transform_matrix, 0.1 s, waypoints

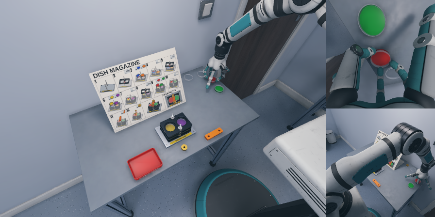R 695 -57 28, 0 0 -100, 93 36 0, 49, tips 0 -32 147, 113 -37 129, 20 26 147, -20 26 147, -113 -37 129. Base. Camera 105 537 687, 57 -24 -78, -39 -92 0
matrix: -0.356 0.934 0.001 0.695 0.934 0.356 0.000 -0.057 0.000 0.001 -1.000 0.028; gripper: 0.049; thumb: 0.000 -0.032 0.147; index: 0.113 -0.037 0.129; middle: 0.020 0.026 0.147; ring: -0.020 0.026 0.147; little: -0.113 -0.037 0.129
base: 0.000 0.000 0.000

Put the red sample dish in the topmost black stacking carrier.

matrix: -0.356 0.935 -0.002 0.695 0.935 0.356 -0.003 -0.056 -0.002 -0.003 -1.000 0.049; gripper: 0.033; thumb: 0.000 -0.024 0.145; index: 0.113 -0.036 0.129; middle: 0.013 0.021 0.145; ring: -0.013 0.022 0.145; little: -0.114 -0.037 0.128
